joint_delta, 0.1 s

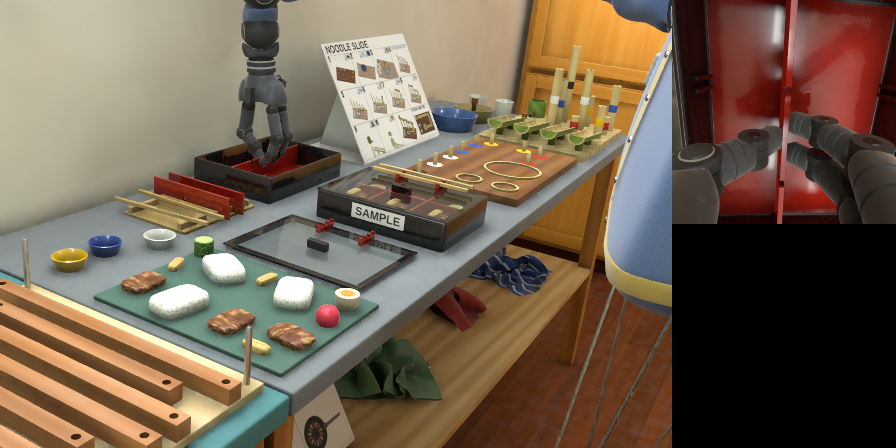R joints 103 38 -124 74 -72 19 -43, 888 -418 51, -8 -1 -100, -98 20 8, 0, tips 0 -11 176, 15 10 178, -15 11 178. Torso joints 658. Camera 196 1080 520, 30 -89 -35, -93 -35 8

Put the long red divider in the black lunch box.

R500501501503500498502501t500517491i500485494m500485494
